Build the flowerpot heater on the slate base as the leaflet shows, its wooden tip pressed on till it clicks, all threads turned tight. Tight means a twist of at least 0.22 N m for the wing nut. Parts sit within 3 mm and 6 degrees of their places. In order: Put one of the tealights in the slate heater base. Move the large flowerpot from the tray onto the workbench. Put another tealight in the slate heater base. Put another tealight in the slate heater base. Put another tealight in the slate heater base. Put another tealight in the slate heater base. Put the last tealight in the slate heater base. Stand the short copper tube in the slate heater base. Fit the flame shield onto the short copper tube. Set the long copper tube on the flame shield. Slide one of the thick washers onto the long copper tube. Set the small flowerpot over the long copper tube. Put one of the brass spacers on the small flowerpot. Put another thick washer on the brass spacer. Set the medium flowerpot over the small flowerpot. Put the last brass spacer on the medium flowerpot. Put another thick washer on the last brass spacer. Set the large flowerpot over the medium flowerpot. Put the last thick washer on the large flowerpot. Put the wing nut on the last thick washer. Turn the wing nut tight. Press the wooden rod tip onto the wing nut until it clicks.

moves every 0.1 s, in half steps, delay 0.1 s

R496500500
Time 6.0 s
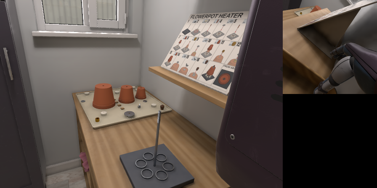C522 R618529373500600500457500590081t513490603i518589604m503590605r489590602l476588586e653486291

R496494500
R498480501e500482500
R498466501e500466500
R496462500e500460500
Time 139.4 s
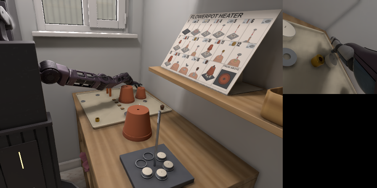C522 R491632596522597511548479585004t547587562i519597600m503610599r488599599l466603571e439586512

R498508497i500501500
Ri501501500
R492496493499506503500i501501500
R485494490498512508500
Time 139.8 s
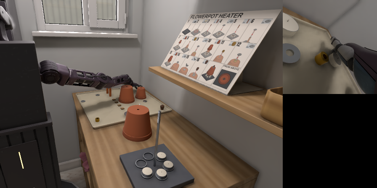C522 R491635596522597511548479585005t547587562i519599600m503610599r488599599l466603571e437586514

R479494484496520514500
R476490479497526515500
R474490478496528518500i500502499
R474488478495530519500
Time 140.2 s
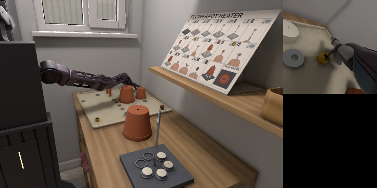C522 R487634594515599507561485578004t547587562i519598601m503610599r488599599l466603571e440588510

R474490478495530519500
R475490480496528518500i499500500
R477490483496526518500i500499500
R478492485497522515500
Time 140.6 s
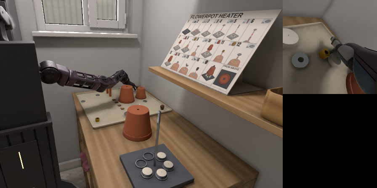C522 R482632589503600502577497564005t547587562i519599600m503610599r488599599l466603571e441589509

R475496484504514507500e513512479
R470502480512506500500i500498501
R468504479514504497500
R469504481514502497500
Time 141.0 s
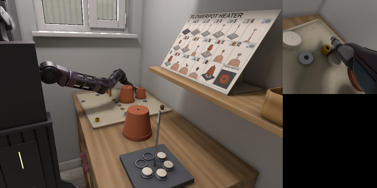C522 R477632586497600505584500554004t547587562i519598600m503610599r488599599l466603571e443592504

R467506482514502497500
R467506482514502497500
R469504486513502495500
R472504488513502495500
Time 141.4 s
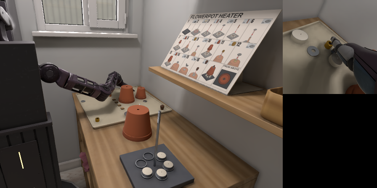C522 R471633583500599516585491552004t547587562i519596601m503610599r488599599l466603571e444599496

R482502492
hold
R502486503
R506472510
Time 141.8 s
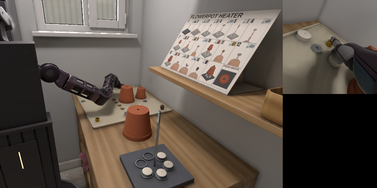C522 R468633582503598522585486550004t547587562i519596601m503610599r488599599l466603571e444603492

R507466512498492497500
R506468510494484490500
R503466510491476484500e519466505
R503464510491472484500
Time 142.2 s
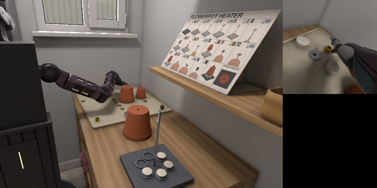C522 R469627584505598520582485555004t547587562i519596601m503610599r488599599l466603571e445599494

R502468508492476486500
R501476506494484490500
R499488503497492495500
hold
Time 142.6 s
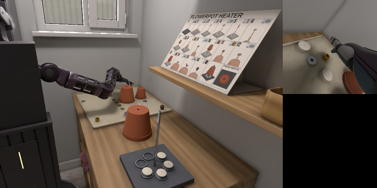C522 R470621586511598516570481569004t547587562i519596601m503610599r488599599l466603571e448594495

R499498498
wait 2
Rt502499501
Rt514486508i498498501m500486505r500494502l500499501
Rt518463524i496496502m500450501r501469503l501487510
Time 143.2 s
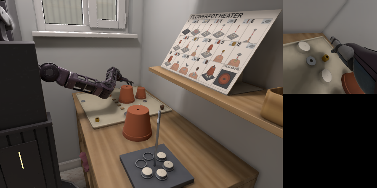C522 R470621586512598515569481570004t549586563i519596601m503609599r488599599l466603571e449593495

Rt502439536i495494503m501433477r502444486l509451514
Rt468425534i496494502m502447461r503445459l515434490
Rt454439519m502477464r503470458l512449468
Rt460462504r501492473l511480467
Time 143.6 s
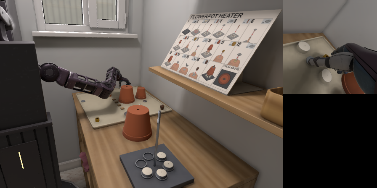C522 R470621586512598515569481570035t544516604i513589604m505538573r491536573l474540576e449593495

Rt479482497
Rt491493498r500499496l501500495
Rt497499500i500499501
R497496502502500503500t499516501i500483502r500500499
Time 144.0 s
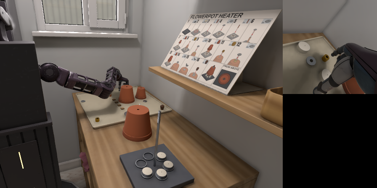C522 R470621586512598515569481570060t514490603i513589604m506536562r491533556l482533551e449593495

R496494505507502508500t499515501i500484501
R494492510511506515500t500512500i500488500
R494490513515508522500t500502500i500499500l500500499
R492490518518508524500t500510500i500491500m500500498r500501498l500500498
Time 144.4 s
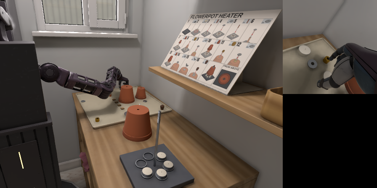C522 R469620588504598520572483567036t513506605i513572605m506536562r491533555l482533551e448594495

R490492522520510528500t500502500i500499500m499500500r500501500l500500499
R489492525519512529500r500500501l500500501
R487490526519512529500m500500501l500500501
R486492524519512529500
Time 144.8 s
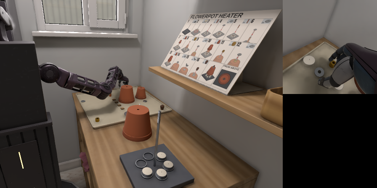C522 R467618593487593534580490559033t513508605i513571606m505536562r492534555l482533550e445596498

R483494523518512527500
R486496520515510522500
R489496513509508516500
R492498507506504510500
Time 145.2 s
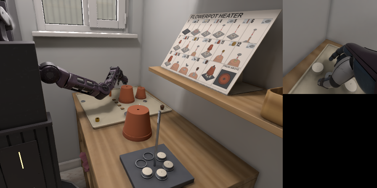C522 R464617598474585545585498552034t513508605i513571606m505536562r492534556l482533550e442598501

hold
hold
R498500501
R500508509
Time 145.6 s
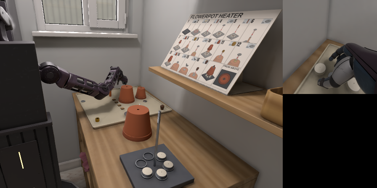C522 R463617599472584547586500551034t513508605i513571606m505536562r492534556l482533550e441598502

R503516521
R505528534
R505534541
R504534532501502497500
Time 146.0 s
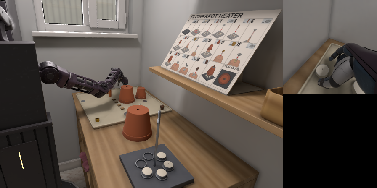C522 R464622604472584547586500551034t513508605i513571606m505536562r492534556l482533550e439597505

R502532520
R499530507
R500526500500500500500
R498514497
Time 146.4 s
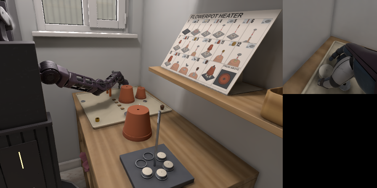C522 R465628608473584547586499551034t513508605i513571606m505536562r492534556l482533550e435595511

R498504497
hold
hold
R497502499t500505500i500496500
R497504499
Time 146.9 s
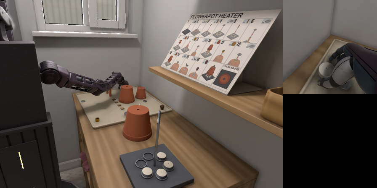C522 R465630608473584547586500551034t513508605i513571606m505536562r492534556l482533550e435596511

Ri500495500
R497500499t500504500i500495500
Ri500495500
Rt500504500i500495500
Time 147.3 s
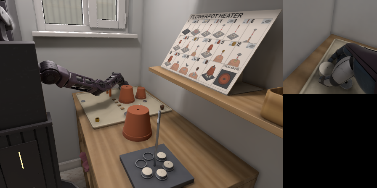C522 R465631609473584547586500551025t513513605i513565606m505536562r492534556l482533550e434596511

Rt499504500i499494500
Rt499500500i500499500
Rt500505499i501495499r500500499
Rt501510498i502490498m500500498r500500498l501500498
Rt501513497i501488497m500500497r500500497
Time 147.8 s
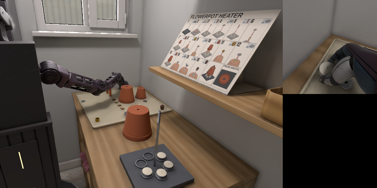C522 R465631609473584547586500551022t513515605i513562606m505536562r492534555l482533550e434596511

Rt501512498l501500498
Rt501513498i501487497m500500497r500500498l501500498
Rr500500498l501500498
R498494497m500500497r500500498l500500498
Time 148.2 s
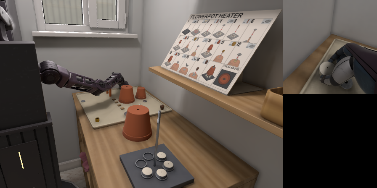C522 R465631609473584547586500551020t513516604i513561605m505536559r492534553l483533548e434596511

R498478497
R496462493m500500497r500500498l500500498
R484454477501500502500
R473452456501502502500
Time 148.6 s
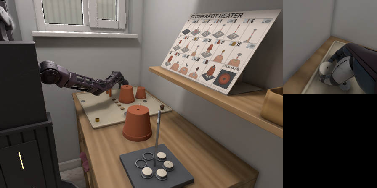C522 R464627608473584547586500551020t513516605i513561605m505536556r492534550l482533545e435595510

R461456435m500501498r500501498l500501499e533528437
R456464426500502500500
R463472436500502500500
R474482455498502501500
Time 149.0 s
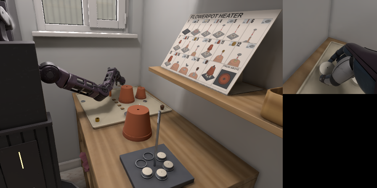C522 R458618596473584548587499549021t513516605i513561605m505537553r492534548l482534544e441601498

R485490478
R493496492
hold
hold
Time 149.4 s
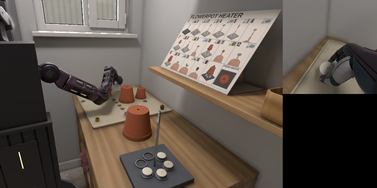C522 R455615590474584548588500548021t513516605i513561605m505537553r492534548l482534544e442604494

hold
R498496501
R498484501e500484500
R499466498e500466500
R499450498e502454499
R499442498e502452503
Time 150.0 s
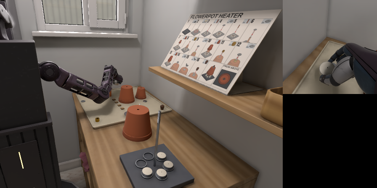C522 R455612591473584548587500548021t513516605i513561605m505538553r492534548l482534544e442600494

R497450499e501456502
R497456499e500458500
R497460499e500458500
R499460498e500458500
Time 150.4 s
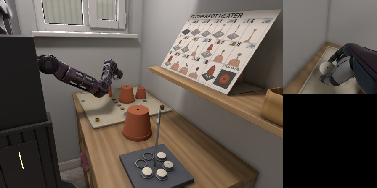C522 R455601590473584548588500548021t513516605i513561605m505538553r492534548l482534544e442591495

R499464498e499460498
R497474499e498468497
hold
hold
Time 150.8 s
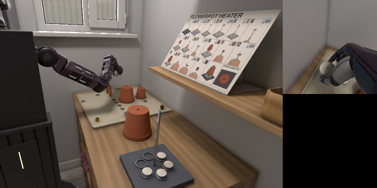C522 R455594590473584548587500548021t513516605i513561605m505538553r492534548l482534544e442583494

hold
hold
hold
B500500498
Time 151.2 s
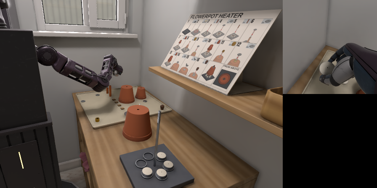C522 R455594590473584548587500548021t513516605i513561605m505538553r492534548l482534544e442583494

B500500488
B500500473
B500500457
B500500445
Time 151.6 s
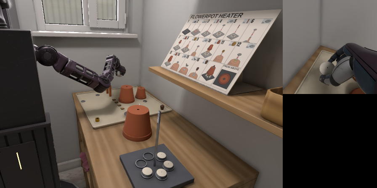C522 R464594585476584549590500543021t513516605i513561605m505538553r492534548l482534544e445583491

B500500436
B500500432
B500500432
B500500435
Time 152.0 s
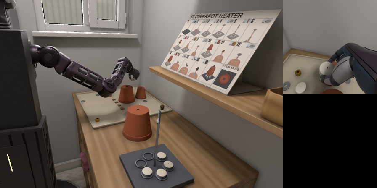C522 R493594562486584553597500525021t513516605i513561605m505538553r492534548l482534544e456582475

B500500443
B500500455
B500500469
B500500484
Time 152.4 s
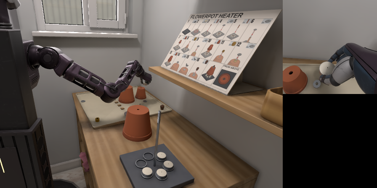C522 R514594539495584554600500509021t513516605i513561605m505538553r492534548l482534544e463583457

hold
hold
hold
hold
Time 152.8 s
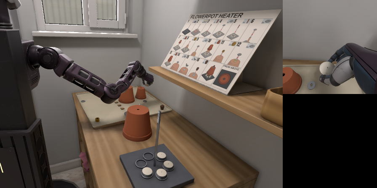C522 R515594537496584554600500508021t513516605i513561605m505538553r492534548l482534544e464583455

hold
R500500479500504500500
R502500455500510500500
R504502426500516500500e498506439
R506504405500520500500e504492410
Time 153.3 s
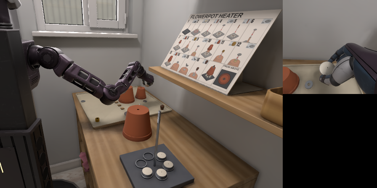C522 R516594533497584555600500504021t513516605i513561605m505538553r492534548l482534544e463584452

R508506392500522500500e504482397
R508504389500522500500e499476397
R508504389498522501500e495474402
R508504389498524501500e482488416
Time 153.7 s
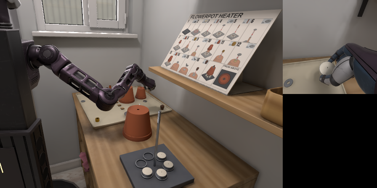C522 R518595511506584554599500489021t513516605i513561605m505538553r492534548l482534544e463582432

R510504388500524500500e468504428
R510504388500524500500e462510437
R510506388498524501500e460510442
R510506388498524501500e458510446
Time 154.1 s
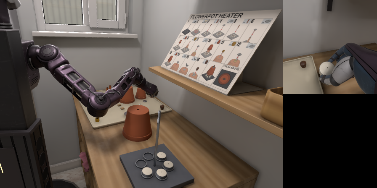C522 R521596488515584553596500472021t513516605i513561605m505538553r492534548l482534544e457581415

R510506393499524498500e458508450
R509506391499524498500e459504452
R508506392500524500500e459502456
R508506392500524500500e459500461
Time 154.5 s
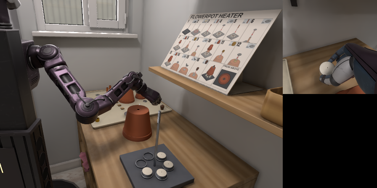C522 R524597464524584549590500456021t513516605i513561605m505538553r492534548l482534544e448583404

R503512392497524499500e457502465
R497518394497526499500e453506467
R490524398500530500500e453512474
R485526405500534500500e455518482
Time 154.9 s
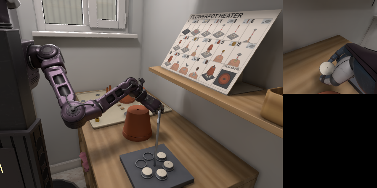C522 R525600440532584544581500441021t513516605i513561605m505538553r492534548l482534544e439583396

R479532411500538500500e456522491
R474538414500540500500e454524496
R469542414500540500500e453526499
R468544415498538501500e456524500
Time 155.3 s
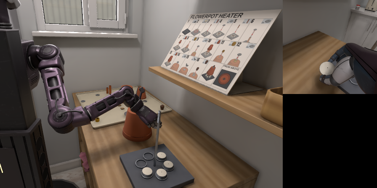C522 R522607420543584534562500422021t513516605i513561605m505538553r492534548l482534544e429588393

R467544418498538501500e460522502
R468542424499536498500
R476532442499528498500
R483522459498520501500
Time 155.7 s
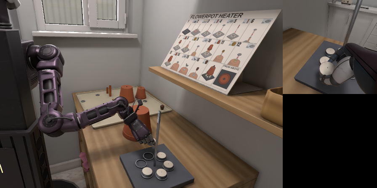C522 R515616402550584521539500408021t513516605i513561605m505538553r492534548l482534544e420592394

R491510480
R494504494500504500500
hold
hold
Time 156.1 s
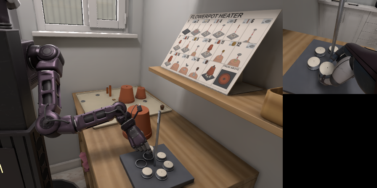C522 R513619396552584516531500405021t513516605i513561605m505538553r492534548l482534544e418594394

hold
hold
hold
R499496503
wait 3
